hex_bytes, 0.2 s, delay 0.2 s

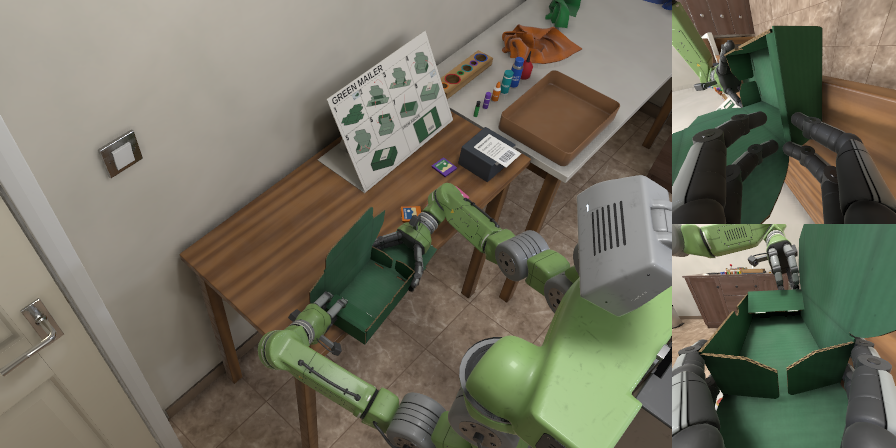R 137 1370 921, -65 22 -73, -75 0 66, 126, tips 18 -85 140, 18 78 145, -18 74 146, -18 -77 142. L -8 1328 776, 39 58 72, -49 79 -37, 26, tips 18 15 146, 18 -27 146, -18 -14 145, -18 7 142. Base. Camera 2182, 0 79 61, 100 0 0

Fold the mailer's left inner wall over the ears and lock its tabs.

80080080080080080000080080080080080080080080080080080080082381A7E199287874EC587FF82080C8008008008007DF8078008167FF800800800
